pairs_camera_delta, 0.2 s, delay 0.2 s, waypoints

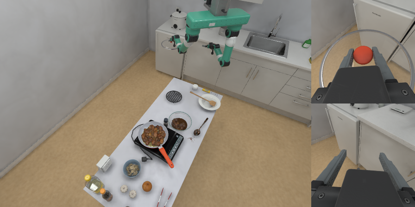R 638 -733 2059, -18 -40 90, 98 -15 13, 80. L 205 -832 2158, -17 -23 96, 98 -16 13, 43. Base. Camera 1346, 0 -65 -76

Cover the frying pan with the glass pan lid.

R: position x=+0 y=-2 z=+0 rotation rx=+0.1 ry=-0.1 rz=-0.1 | L: position x=+1 y=-3 z=-1 rotation rx=+0.1 ry=+0.0 rz=+0.2 grip=-10 | base forward=-83 left=-13 turn_left=+10.9
